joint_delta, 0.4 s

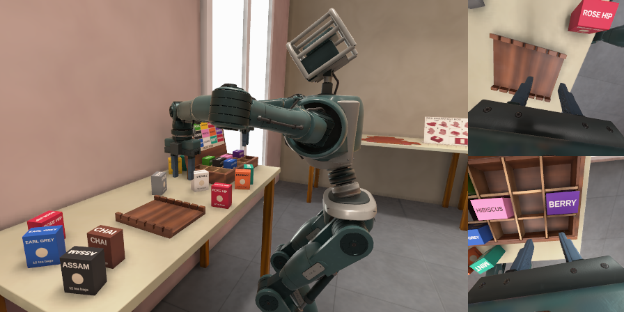R joints 119 67 -120 100 -80 85 26, 448 -378 151, 1 -1 -100, 6 -100 1, 51. L joints 112 59 -111 104 -80 85 -52, 450 297 152, 1 -1 -100, -100 8 -1, 51. Torso joints 347. Base. Camera 11 1017 405, 33 -92 -22, -94 -34 2

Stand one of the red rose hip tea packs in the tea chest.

R500500500501500501501500 L500501500502500500501500 B518525471
